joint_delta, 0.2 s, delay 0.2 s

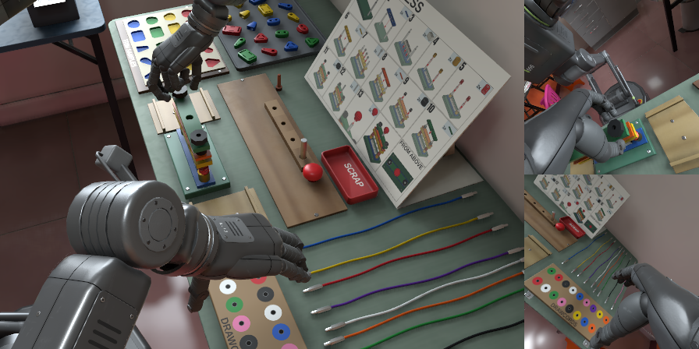R joints 126 73 -94 128 -96 74 -137, 438 -256 246, 0 0 -100, 97 25 0, 96, tips 15 -12 123, 21 106 124, 4 106 125, -13 107 122, -28 104 102. L joints 107 43 -99 86 125 -109 -125, 442 243 139, 0 0 -100, 99 15 0, 40, tips 15 -19 124, 24 -74 125, 6 -75 125, -10 -40 64, -22 -40 58. Torso joints 175. Camera 377 -574 784, 18 64 -74, 96 -28 -1

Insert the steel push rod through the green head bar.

L517491515482521477522488t499494500i500506500m501507500r500500501l501501502
